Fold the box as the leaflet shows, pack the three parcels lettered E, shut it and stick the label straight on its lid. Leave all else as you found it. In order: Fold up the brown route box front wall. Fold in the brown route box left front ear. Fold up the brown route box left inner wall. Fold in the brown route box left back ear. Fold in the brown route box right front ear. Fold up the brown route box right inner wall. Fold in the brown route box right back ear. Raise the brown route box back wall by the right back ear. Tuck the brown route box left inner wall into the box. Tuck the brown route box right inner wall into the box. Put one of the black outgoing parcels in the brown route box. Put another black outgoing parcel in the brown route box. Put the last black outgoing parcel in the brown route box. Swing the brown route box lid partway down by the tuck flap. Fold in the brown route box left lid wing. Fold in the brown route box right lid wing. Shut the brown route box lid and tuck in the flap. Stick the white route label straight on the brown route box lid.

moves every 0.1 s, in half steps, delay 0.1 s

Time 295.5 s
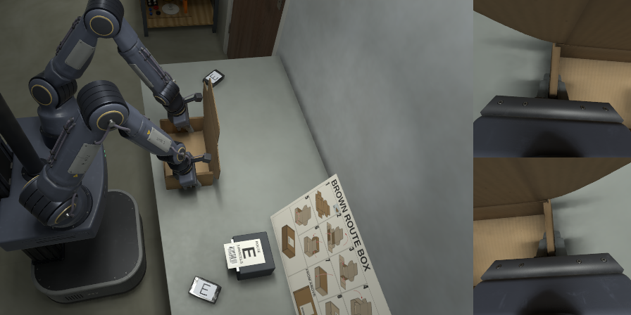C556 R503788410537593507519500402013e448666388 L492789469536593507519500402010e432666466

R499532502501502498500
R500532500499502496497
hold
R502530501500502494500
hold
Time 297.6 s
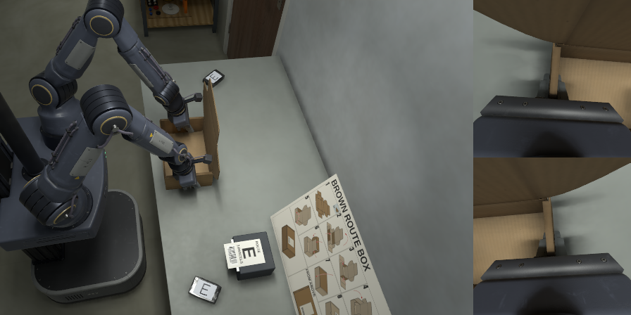C556 R502789410534594507519500402016e450666385 L492789469536593507518500402010e432666466

R501530498502500494491
hold
R501530498500500494500
hold
hold
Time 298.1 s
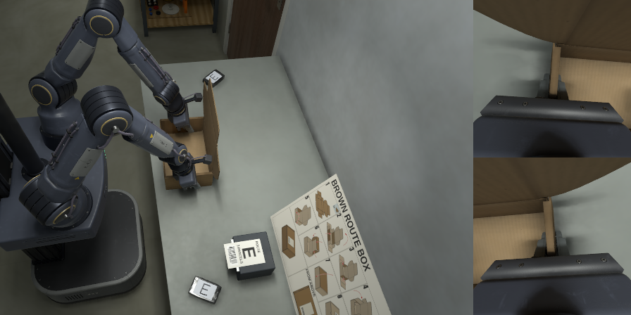C556 R502789410534594508519501402011e450666385 L492789469536593507518500402010e432666466

hold
hold
R502502499 L496494501501498498503e492494500
R502480499502500492503 L492482498
R502478501 L492482498
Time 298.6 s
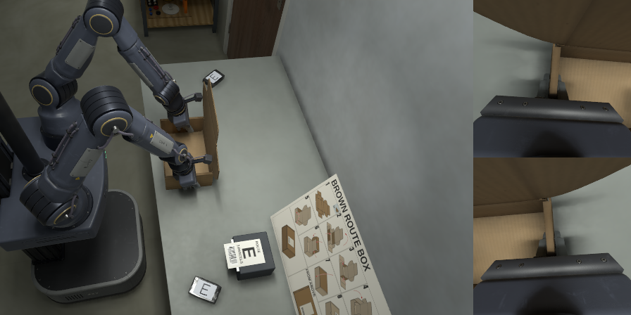C556 R502789410534594507519500402010e450666385 L492788469536593507519500402010e431666467

R502486501502500494497 L500488500501500496497
R522494502501498496500 L520496501501498498496
R546498500501498498495 L539500500
R558500501500498500500 L549500501500496500500
R557500505500496500500 L549500501500496500497
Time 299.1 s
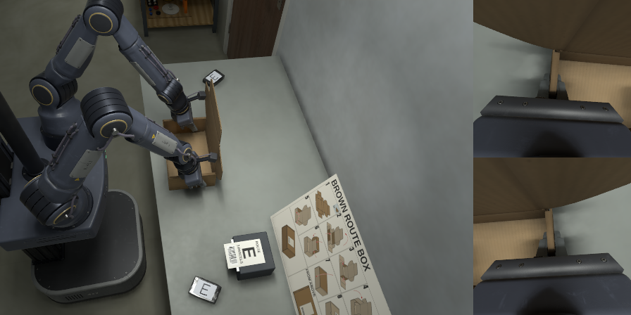C556 R509786410536593508520500402010e450666383 L496786469537593507520500402010e431666468

R557500505501496498497 L551500502500496500500
R553500504 L549500501
R555498503500498500506 L549500501500496500506
R553498504500496500521 L547498502500496500520
R531500502 L529498502
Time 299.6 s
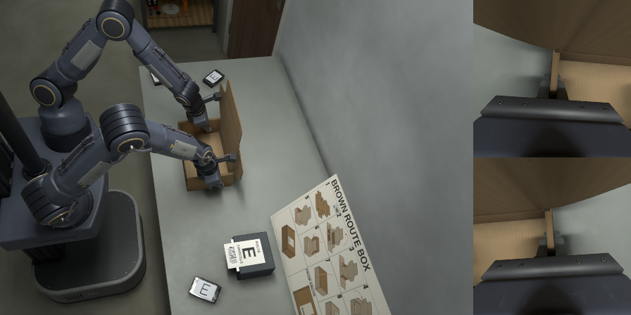C556 R524786411536593508523500403009e460671378 L510786469536593509523500403009e438671470

hold
R498498499 L498500499
hold
hold
hold
hold
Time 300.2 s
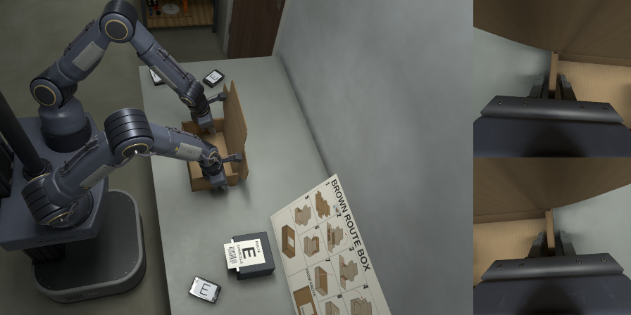C556 R527786411536593509524500403031e462673376 L513786469536593509524500403030e439673471

R498496499 L498496499
R498486499e506490491 L498484499e501488502
R498470499e508474494 L498470499e503472503
R498456499e505460497 L498456499e501458502
R498446499e499454496 L498446499e497454503
R498446499e499456496 L498446499e495454503
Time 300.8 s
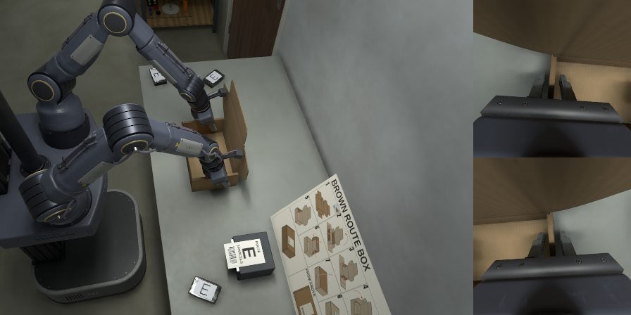C556 R527779411536593509524500403031e463668375 L513779469536593509524500403030e439668471

R498452499e501458498 L498452499e499458502
R498460499e504462501 L498460499e502460501
R500458500e504460501 L498458499e502460501
R498458499e503460503 L498458501e504460501
R498458499e503460503 L498458499e502460501
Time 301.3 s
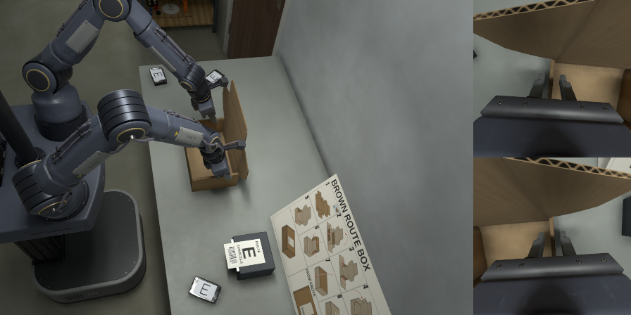C556 R527767411536593509524500403031e462656374 L513767469536593509524500403030e438656471

R498456499e502458501 L498456499e502458501
R498460499e504462501 L498460499e504462499
R498472499e507470506 L498472499e509468498
Re507486506
hold
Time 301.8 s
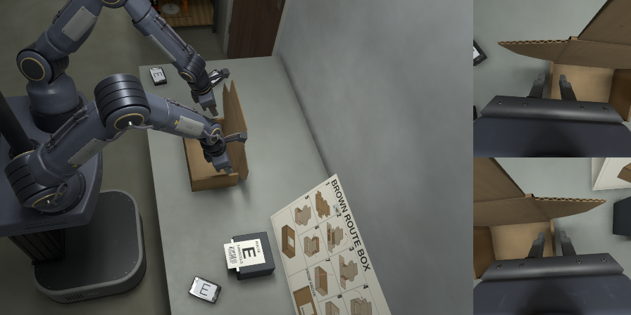C556 R527758411536593509524500403031e463645375 L513758469536593509524500403030e439645471

hold
hold
hold
R488504447501510502500 L465504536502520501500
R477512394500520506500 L435510571501542504500
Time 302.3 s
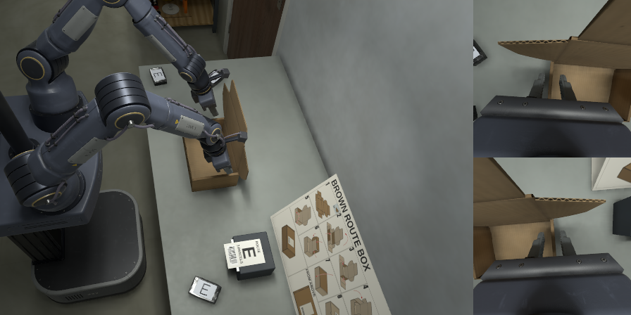C556 R527758411536593509523500403031e463645375 L512758470536593509522500403030e439645471

R472516368500524506500 L417512591503552505500
R473516372500522506540 L420512590503550505540
R472518366500524508540 L418516589502552507540
R473516370500524508540 L418514588502552507540
R473516370500524508540 L418514589503552505540
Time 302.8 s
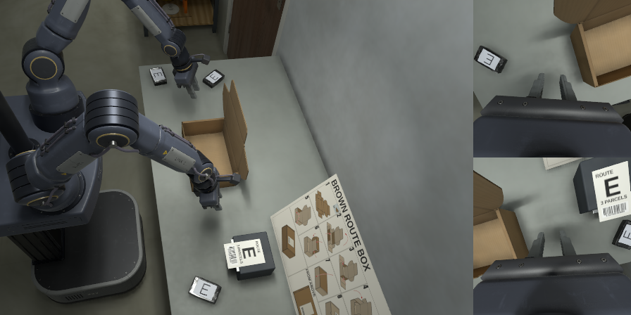C556 R520763377531595502502501400031e461642361 L492762493532595495477502403038e425646501

R471516370500524508536 L415516591503552505527
R473516372500524506500 L418514589504550507500
R473516370500526506500 L417516591504550507500
R474516368500524508500 L417516591502552507500
R474520375500522508500 L417516591503552505500
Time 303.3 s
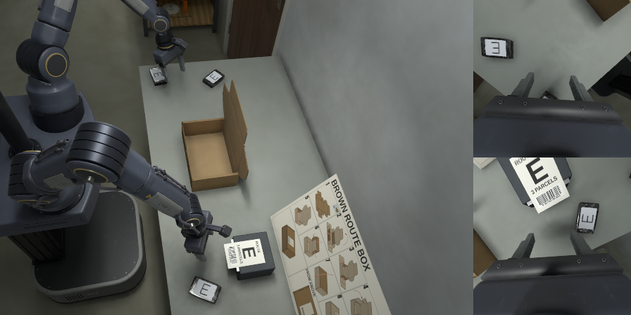C556 R513767343525597496480501402072e459643343 L471766516522596485436503423072e403654522

R476544390500520506500 L415516593505552505500
R482560414499516504500 L416520587505550505500
R490546454499510502500 L432540575503544505500
R496516484 L449558557501532504500
L468544533501518502500
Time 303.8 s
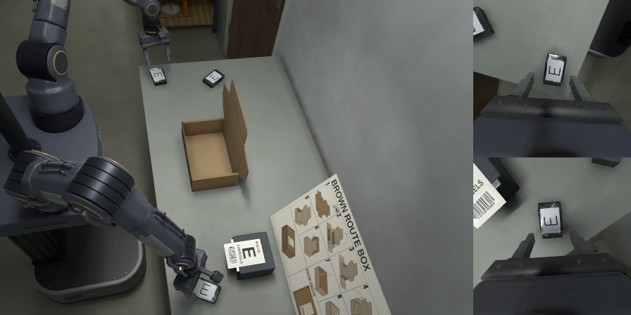C556 R508778322520598494466501406072e461650329 L452773538510597480410500457072e390663531

L487518511
L498500499502502501500
hold
hold
L503520488500498500500
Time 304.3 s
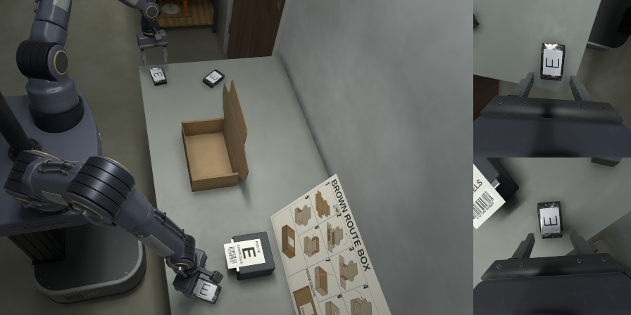C556 R508778322520598493466500406072e461650330 L449778541508598480408500462072e389668534

L506542479e515528512
L506550479e515534514
L504542486
L503532490
L502522492500498500496
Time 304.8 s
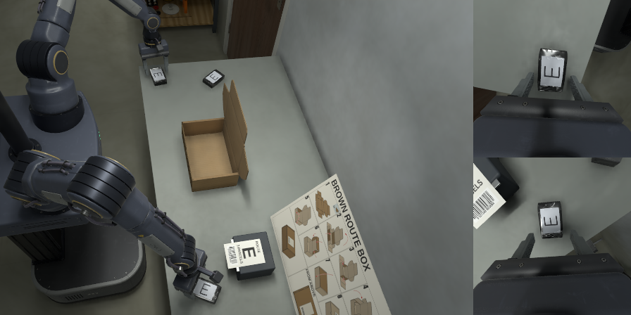C556 R508778322520598493466500406072e461650330 L450788538508598480408500461072e392673536

L499510496
hold
hold
L498498499501502498496
hold
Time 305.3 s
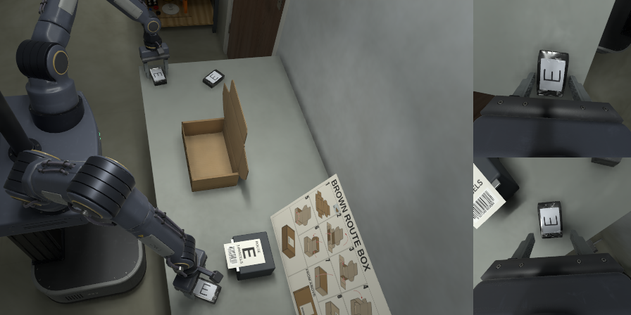C556 R508778322520598493466500406072e461650330 L451790537508598480408499461065e394675537

L498498499500500500496
hold
L499498498500500500496
hold
L498498499500500500496
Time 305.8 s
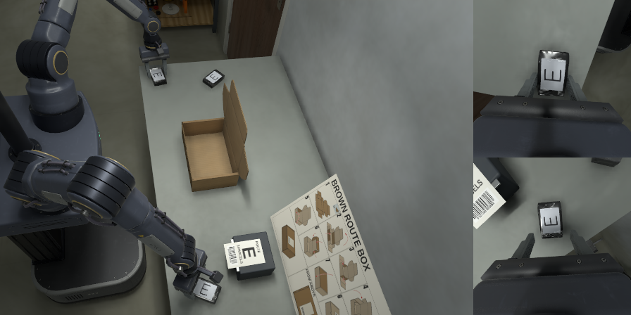C556 R508778322520598493466500406072e461650330 L451790537508598480408500461057e394675537

hold
L500490500
L498448506500496500500
L501404504500492500500
L522398473500478500500
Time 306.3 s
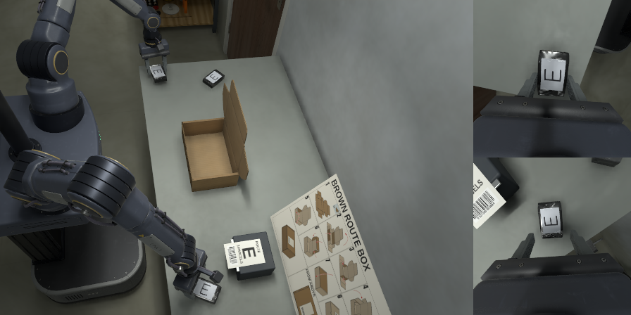C556 R508778322520598493467500406072e461650330 L451783538508598480409500459057e393673536

L547416434500464500500
L564436410500456500500
L566446402500454500500
L567450400500452500500
L569452399500452500500
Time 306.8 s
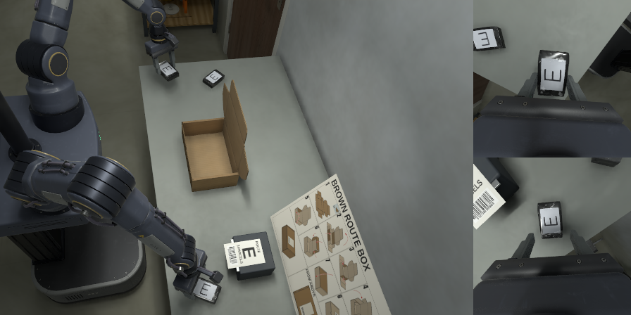C556 R508778322520598493466500406072e461650330 L464764519514598485428500431057e397655524

L569458401498452499500
L569464401498452499500e557474451
L570478397500452500500e569482446
L570494397500452500500e581492439
L573508393501450498500e592500430
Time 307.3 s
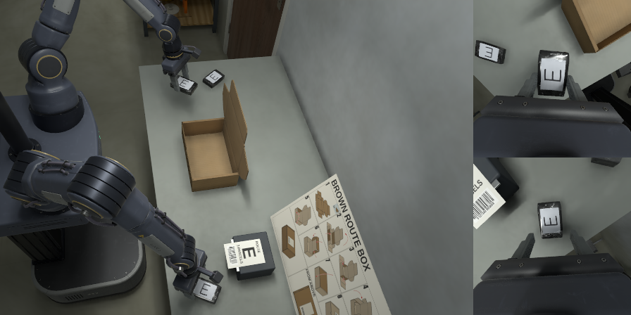C556 R508778322520598493466500406072e462650330 L483756492519598492464500407057e412646510

L571516393499452498500e592506421
L571520393498452499500e593512409
L571518393500452500500e589518402
L570518397501452498500
L564516403501456498500
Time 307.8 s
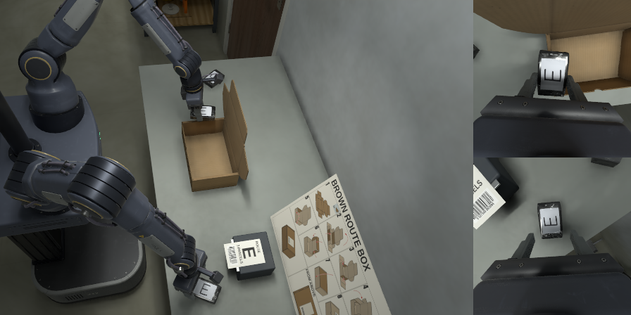C556 R508778322520598493466500406072e461650330 L502761464521598501506500400057e436647488

L540510438499472498500
L512502478
L498498501498498499500
hold
hold
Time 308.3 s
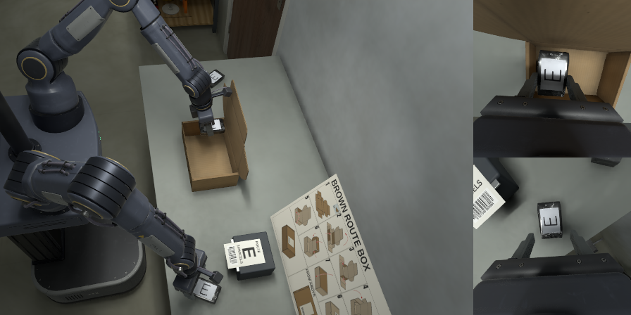C556 R508778322520598493467500406072e461650330 L509763454521598505523500403057e445651475

L501536502
L505572504
L505594504
L505584504
L503570503
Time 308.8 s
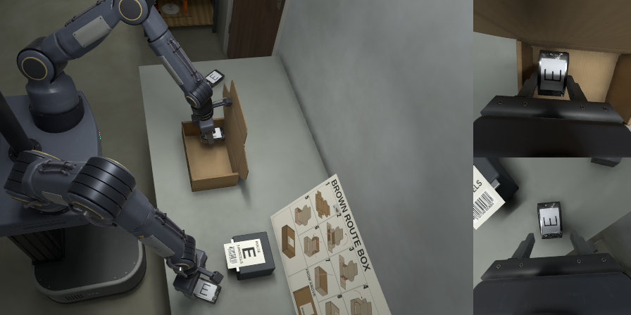C556 R508778322520598493466500406072e461650330 L510778454520598505523500403057e451658472

L501552502
L499536502
L499522502500500500510
L498510501500500500508
L498502501
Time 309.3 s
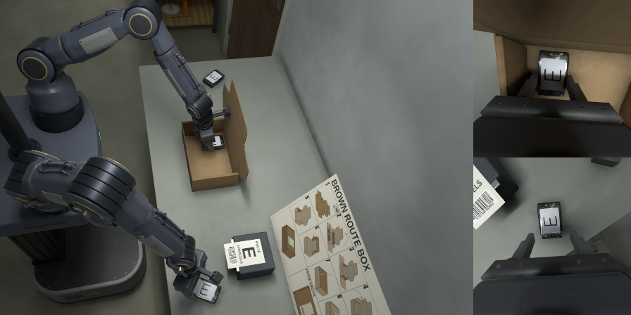C556 R508778322520598493466500406072e461650330 L511789454520598505523500403057e457667470

hold
hold
hold
L498490501
L496446501
